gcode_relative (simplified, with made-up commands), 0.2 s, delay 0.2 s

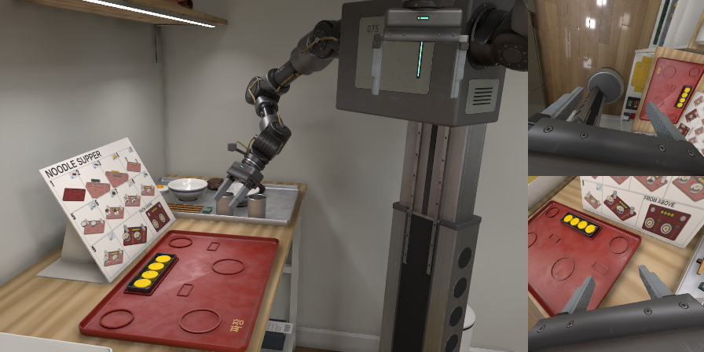R 361 -367 911, 70 0 -72, 0 -100 0, 78. L 358 236 1274, 0 0 -100, 66 -75 0, 110. Base. Camera 979 697 1324, -56 -79 -26, -82 57 2

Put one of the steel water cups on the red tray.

T1 G91 G1 X-41.7 Y-16.2 Z0.2 A0.7 B-2.3 C7.1 S77.8
